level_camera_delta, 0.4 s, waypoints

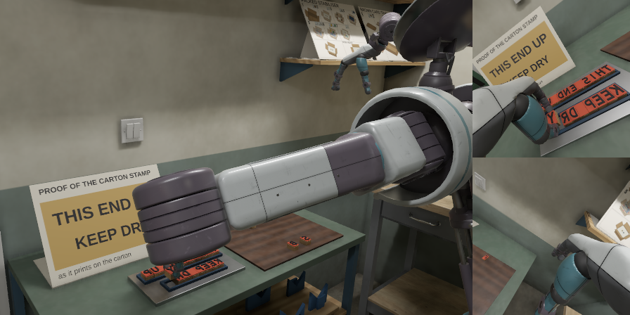R 443 132 1559, 0 100 0, -66 0 75, 119, tips 21 -14 152, 30 130 154, 6 130 155. L -159 611 1027, 0 100 0, 68 0 -73, 15, tips 21 -34 152, 23 -83 154, 9 -56 79. Base. Camera 1500, 1 26 96, 100 -4 0

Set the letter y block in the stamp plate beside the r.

R500500500 L500519502500501500485t501492498i501509498m500501501 B500500500
